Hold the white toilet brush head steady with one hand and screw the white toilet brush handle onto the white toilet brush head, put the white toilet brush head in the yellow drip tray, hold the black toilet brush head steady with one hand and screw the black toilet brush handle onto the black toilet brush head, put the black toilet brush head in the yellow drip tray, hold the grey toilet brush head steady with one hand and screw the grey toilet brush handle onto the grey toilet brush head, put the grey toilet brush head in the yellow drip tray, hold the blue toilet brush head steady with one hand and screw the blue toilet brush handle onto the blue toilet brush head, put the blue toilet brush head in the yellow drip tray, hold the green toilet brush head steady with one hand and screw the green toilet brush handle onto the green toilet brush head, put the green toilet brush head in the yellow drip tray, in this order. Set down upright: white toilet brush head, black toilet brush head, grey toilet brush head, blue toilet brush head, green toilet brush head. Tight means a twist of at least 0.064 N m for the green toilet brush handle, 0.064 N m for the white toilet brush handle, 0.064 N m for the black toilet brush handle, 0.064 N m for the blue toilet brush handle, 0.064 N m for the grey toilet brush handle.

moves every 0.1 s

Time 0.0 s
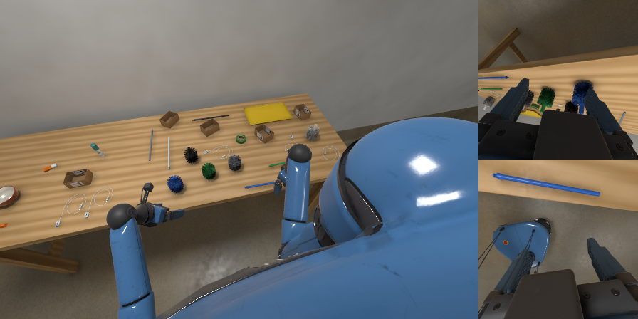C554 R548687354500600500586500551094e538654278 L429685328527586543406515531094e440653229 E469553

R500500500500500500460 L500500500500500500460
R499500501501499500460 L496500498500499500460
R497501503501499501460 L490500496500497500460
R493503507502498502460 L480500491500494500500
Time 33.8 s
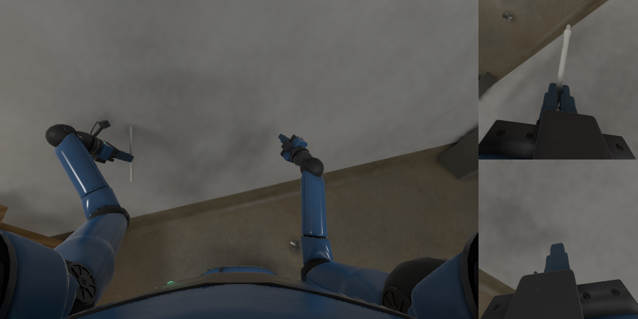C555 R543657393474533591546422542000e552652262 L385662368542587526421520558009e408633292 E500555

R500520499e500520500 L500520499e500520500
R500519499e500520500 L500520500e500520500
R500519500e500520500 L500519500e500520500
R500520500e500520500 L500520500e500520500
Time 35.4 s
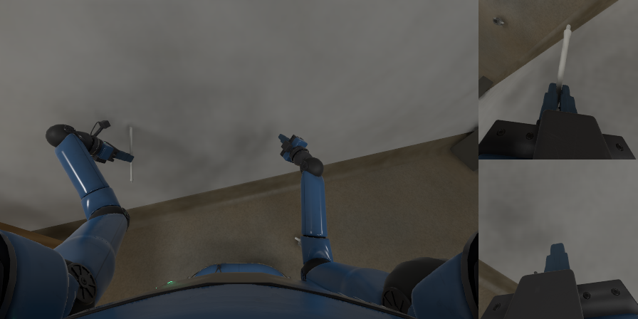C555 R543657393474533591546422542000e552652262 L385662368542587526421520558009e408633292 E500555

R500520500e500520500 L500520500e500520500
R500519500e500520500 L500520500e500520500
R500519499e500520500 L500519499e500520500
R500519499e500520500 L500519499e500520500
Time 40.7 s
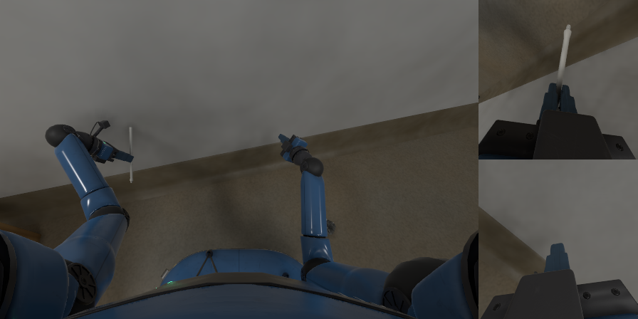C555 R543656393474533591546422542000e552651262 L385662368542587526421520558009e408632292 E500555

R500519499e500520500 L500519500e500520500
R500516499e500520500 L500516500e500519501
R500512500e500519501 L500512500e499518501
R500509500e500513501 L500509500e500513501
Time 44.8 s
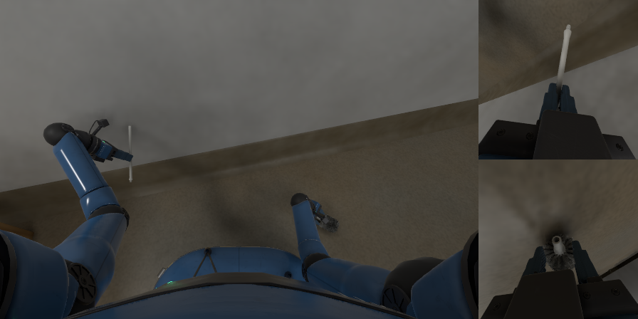C555 R598739331561579496549466580046e553652265 L385660368542587526421520558009e408633292 E500555

R503508502
R502505502
hold
hold
hold
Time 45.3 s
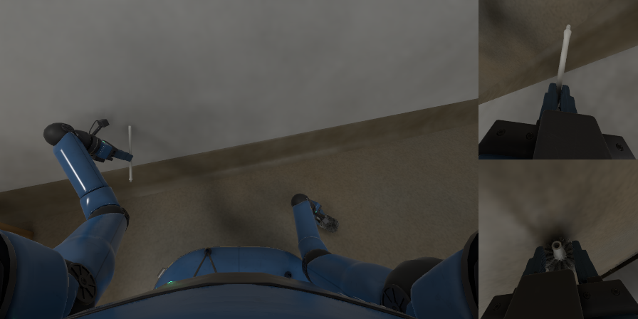C555 R599741331561579496549466580046e554651268 L385660368542587526421520558009e408633292 E500555

R500500500500500500460
R500500500500500500460
R500500500500500500460
hold
R500500500500500500468
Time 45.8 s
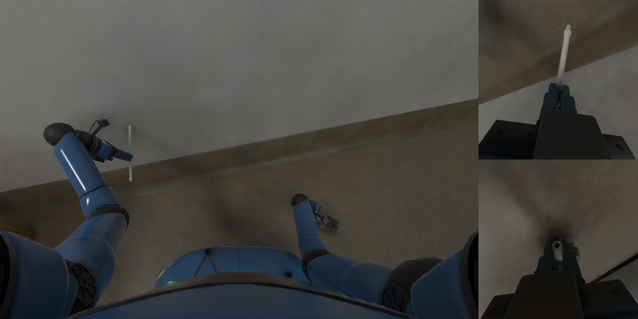C555 R599741331561579496549466580015e554651268 L385660368542587526421520558009e408633292 E500555

hold
hold
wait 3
R500495500 L505500502501502499500
R500489501 L512500504503505499500
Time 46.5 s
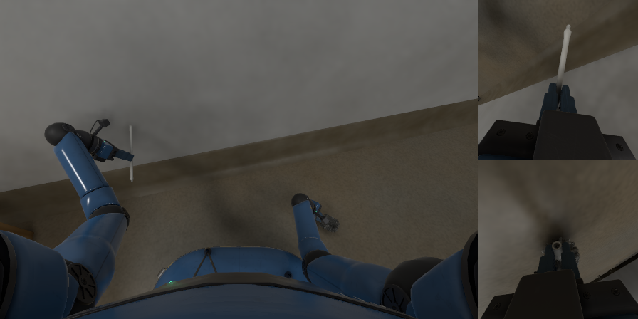C555 R599740331561579496549466580015e554651267 L386661369543586526423520560009e408633293 E500555

R498482503500499501500 L521500507506510498500
R495476507501497502500 L529501509509514496500
R490474516503494504500 L539501510511518494500
R484475527506490507500 L546500511514520493500
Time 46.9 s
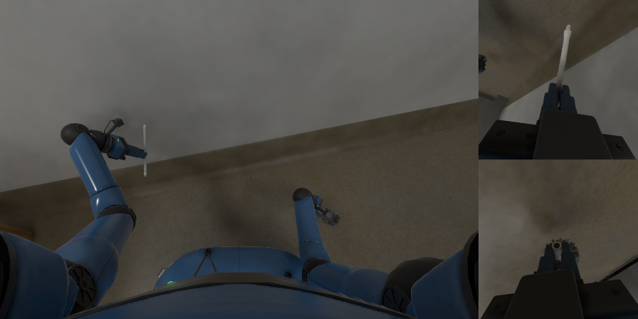C555 R595730337557582503545465582015e553652262 L401661373555579527441514579009e412634293 E500555

R476478536508486510500 L549498510516521492500
R471479543510483511500 L550497508516521492500
R469477545511482511500 L551496506516520491500
R467475544512481510500 L551495504517520491500
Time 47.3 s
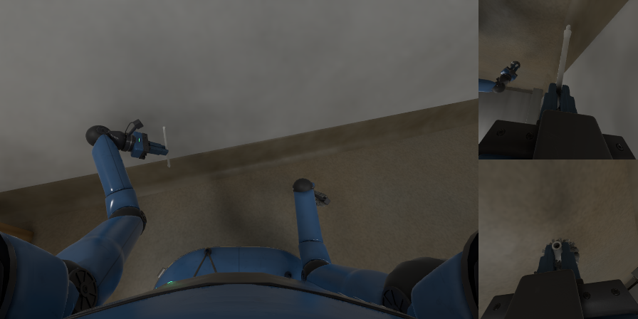C555 R582719355539588529529459586015e552652260 L424660376572565525470498595009e418637293 E500555

R467471543514481508500 L550493502518519490500
R467467540514482507500 L550492500519518489500
R467463537514483506500 L550491497520518489500
R468461534515483505500 L550489494520517488500
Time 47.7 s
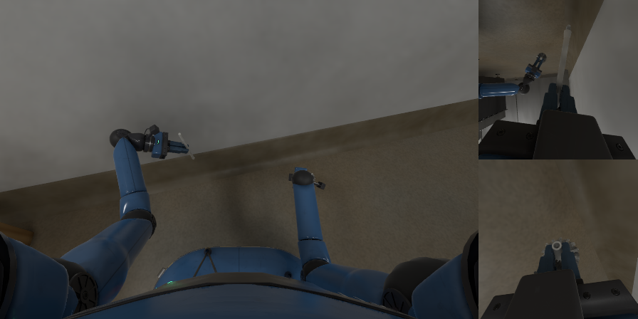C555 R567704373519581555511443581015e552652261 L447656376587545518495471596009e424639292 E500555

R468459531516484505500 L549487493520515486500
R469456528516485504500 L548486491521514486500
R470453525516485503500 L547486488521513485500
R471452522516486502500 L545484486522512484500
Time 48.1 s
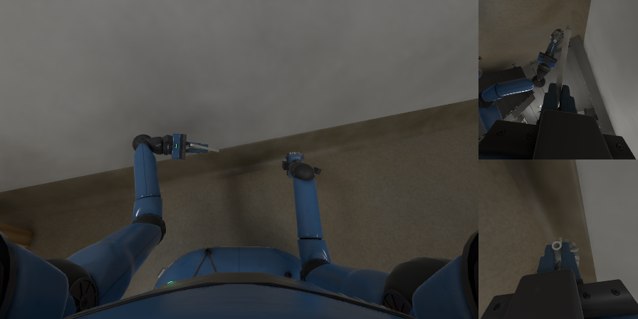C555 R553684385499566575497425566015e552652261 L468650371598520509505442581009e431642289 E500555

R472450518517487501500 L544483484522511482500
R472448515518488501500 L542481483522509481500
R473447512518488501500 L538481482521506480500
R475446509518489501500 L535481481521504480500
